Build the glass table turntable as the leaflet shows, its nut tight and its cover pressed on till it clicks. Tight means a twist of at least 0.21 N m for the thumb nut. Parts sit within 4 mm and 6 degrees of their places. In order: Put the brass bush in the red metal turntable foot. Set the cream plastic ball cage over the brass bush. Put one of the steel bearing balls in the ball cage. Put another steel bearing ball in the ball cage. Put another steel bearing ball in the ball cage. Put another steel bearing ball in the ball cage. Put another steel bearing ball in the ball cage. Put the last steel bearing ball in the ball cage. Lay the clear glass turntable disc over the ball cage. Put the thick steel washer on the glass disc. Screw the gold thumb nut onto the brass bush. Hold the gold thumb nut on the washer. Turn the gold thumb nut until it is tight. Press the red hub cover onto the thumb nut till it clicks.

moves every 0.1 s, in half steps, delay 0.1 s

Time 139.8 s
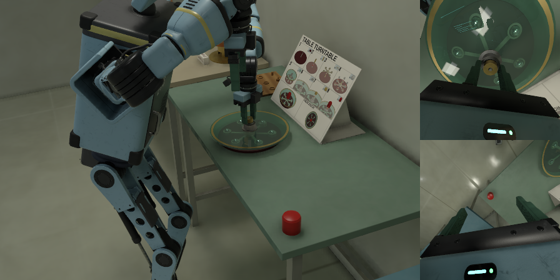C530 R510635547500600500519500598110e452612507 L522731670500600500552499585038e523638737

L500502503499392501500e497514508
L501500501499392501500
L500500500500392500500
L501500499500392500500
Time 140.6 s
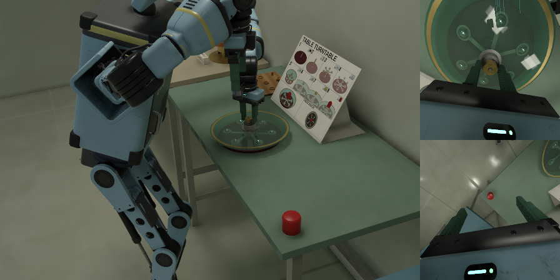C530 R510635547500600500519500598110e452612507 L522731670500600500411500546038e522646741

L500500500500392500500
L500500500500390500500
L500500500500392500500e496514507
L500500500500392500500
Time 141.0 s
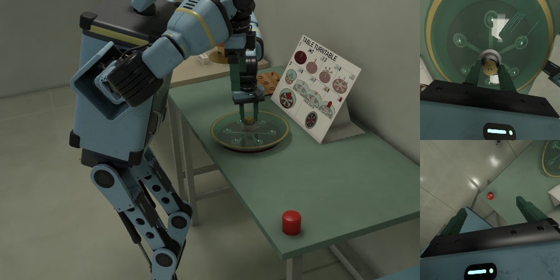C530 R510635547500600500519500598110e452612507 L522731670500600501406500465038e521649742

L500500500500392500500e497512506
L500502500500392500500
L500500500500392500500
L500500500500392500500e494514506
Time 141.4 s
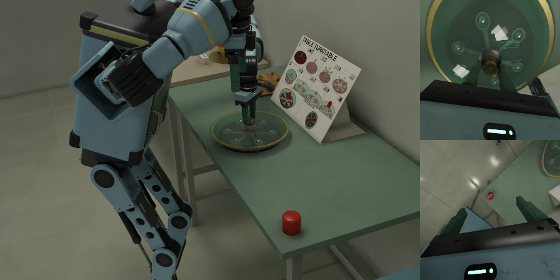C530 R510635547500600500519500598110e452613507 L522731670500600500461500408038e520653744

L500500500500392500500
L501500499499392499500
L499502501500390500500e496514504
L500500500500390500500
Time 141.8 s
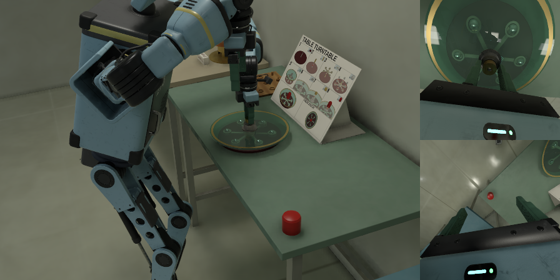C530 R510635547500600500519500598110e452612507 L522731670500600500541500409038e519656745

L501500499500392500500
L500500500500400500500e496514504
L501500501500438500500
L500500500500478500500
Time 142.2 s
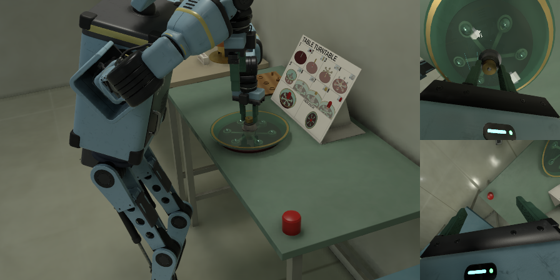C530 R510635547500600500519500598110e452612507 L522731670500600500592500462038e518659745

hold
L500500500500500500462
hold
hold
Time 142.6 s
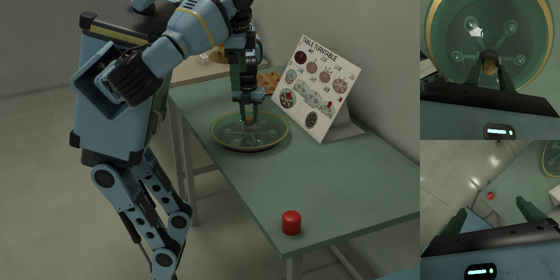C530 R510635547500600500519500598110e452612507 L521731670500600501594500466027e518659745

hold
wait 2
L503500500500546500500
L503500500500592500500e506484497
L501500499500608500500
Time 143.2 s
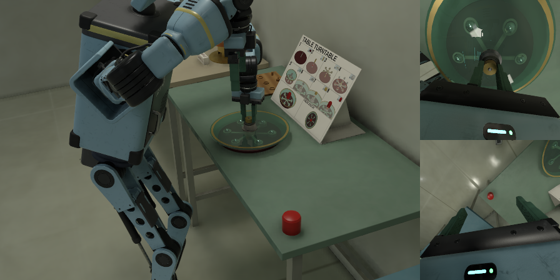C530 R510635547500600500519500598110e452612507 L521731670500600501584501445027e518657745

L501500499500610500500
L501500499500610500500e506480494
L501500499500610500500
L501500499500610500500
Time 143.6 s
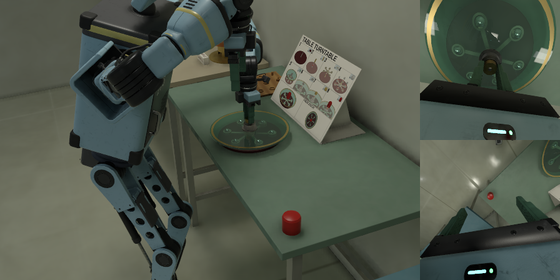C530 R510635547500600500519500598110e452612507 L522731670500600500517500401027e519654744

L501500499500610500500e506482494
L501500499500608500500
L501500499500608500500
L501500499500610500500e507482493
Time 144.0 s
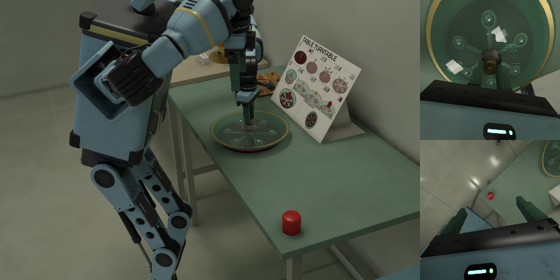C530 R510635547500600500519500598110e452612507 L522731670500600500439500421027e520651743

L501500499500610500500
L501500499499608499500e504482493
L501500499499608499500
L501500499499608499500
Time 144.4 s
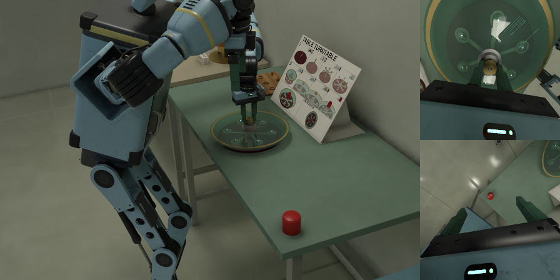C530 R510635547500600500519500598110e452612507 L522731670500600500400500491027e521647742

L501500499499608499500e504482493
L501500499499608499500
L501500499499610499500
L501500499499610499500e503484492
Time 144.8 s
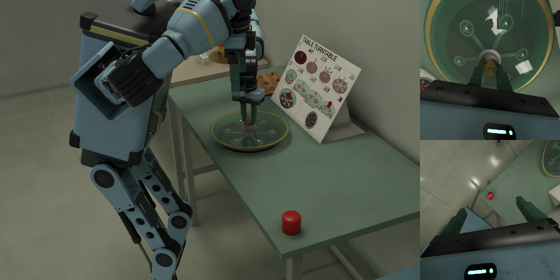C530 R510635547500600500519500598110e452613507 L522731670500600501425499567027e522644740

L501500499499608499500
L501502499499608499500
L501502499499610499500e503484492
L501502499499608499500
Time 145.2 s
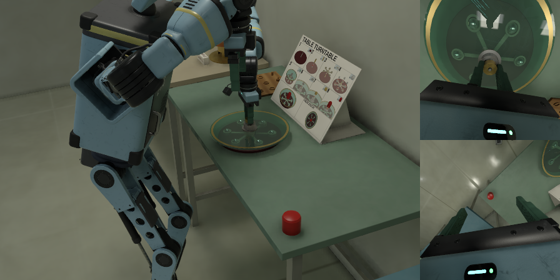C530 R510635547500600500519500598110e452613507 L522731670500600501498499600027e523640738

L500502497499608499500
L499502499499608499500e502486493
L499502499499610499500
L499502499500610500500
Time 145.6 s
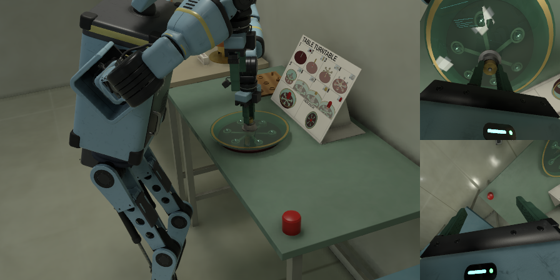C530 R510635547500600500519500598110e452612507 L522731670500600501572499569027e524636736

L499502499500600500511e503486492
L499502499500562500500
L500500500500522500500
hold
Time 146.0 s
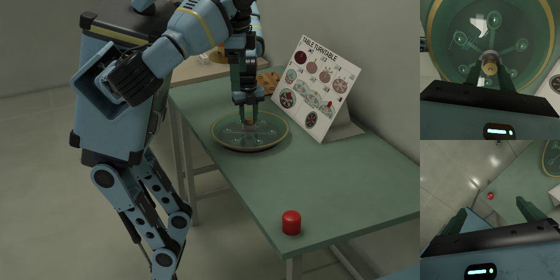C530 R510635547500600500519500598110e452612507 L522732670500600501598500517038e524635735

L500500500
hold
hold
hold
L500500500500456500500
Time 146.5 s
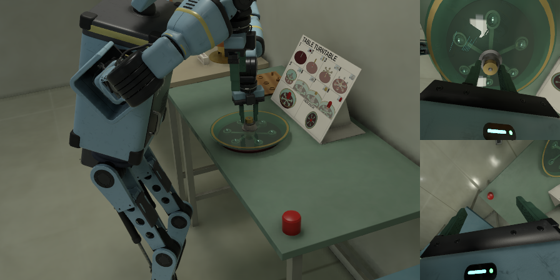C530 R510635547500600500519500598110e452612507 L522731670500600501598500517038e524635735

L500500500500414500500e498510507
L501500501500398500500
L500500500500396500500
L500500500499396501500e497514508
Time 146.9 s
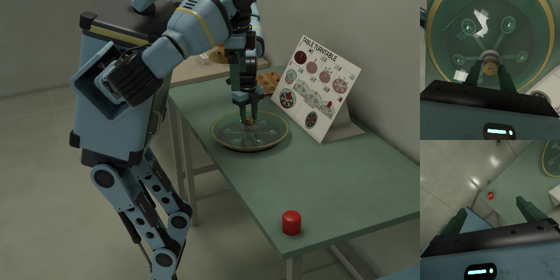C530 R510635547500600500519500598110e452612507 L522731670500600501570499571038e523638737

L500500500499396501500
L500500500500396500500
L500500500500398500500
L500500500500398500500e497512506
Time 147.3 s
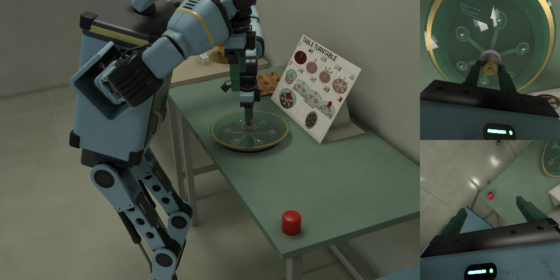C530 R510635547500600500519500598110e452613507 L522731670500600500499500600038e523641739

L500500500500396500500
L500500500500396500500
L500502500500398500500e497514506
L501500501500398500500
